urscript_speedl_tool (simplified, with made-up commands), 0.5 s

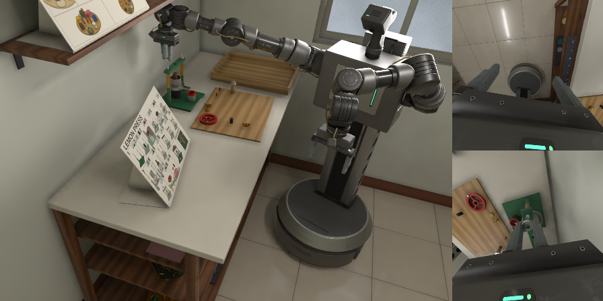R -241 737 1624, 0 100 0, -92 0 39, 21. L 380 767 931, 0 100 0, -79 0 61, 110. Base. Camera 1001, 3 62 78, 100 -5 0

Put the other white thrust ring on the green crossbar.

right: speedl(in_tool([0.000, 0.001, 0.054, 0.00, 0.00, 0.00]), a=5)
right: rq_move(255)
left: speedl(in_tool([0.000, 0.000, 0.000, 0.00, 0.00, 0.00]), a=5)
left: rq_move(0)
set_base([0.000, 0.000, 0.000])
